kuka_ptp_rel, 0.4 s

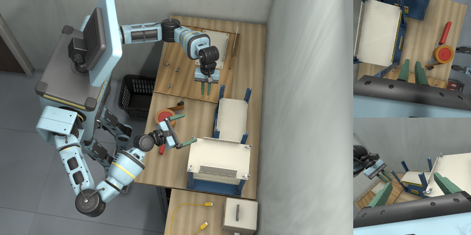R joints 101 58 -80 126 -141 36 64, 527 -116 339, 74 61 -26, 60 -79 -14, 110. L joints 96 30 -62 80 -91 95 -37, 560 133 245, 4 -35 -94, -100 -6 -2, 16. Torso joints 485. Base. Camera 667 -800 1778, -12 45 -89, 97 22 -2

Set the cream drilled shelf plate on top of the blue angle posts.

R: PTP_REL {A1 0.21, A2 -0.01, A3 0.09, A4 0.11, A5 0.12, A6 0.16, A7 -0.01}
L: PTP_REL {A1 -5.49, A2 16.57, A3 6.08, A4 17.72, A5 5.17, A6 2.49, A7 1.02}
